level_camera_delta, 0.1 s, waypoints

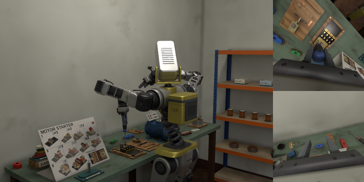R 47 293 2268, -59 62 51, 66 0 75, 50. L -83 520 2010, 10 99 -2, -24 0 -97, 32. Base. Camera 717, 0 14 99, 100 0 0

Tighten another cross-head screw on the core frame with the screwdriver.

R500500500500500499500 L500499499500416500491 B500500500
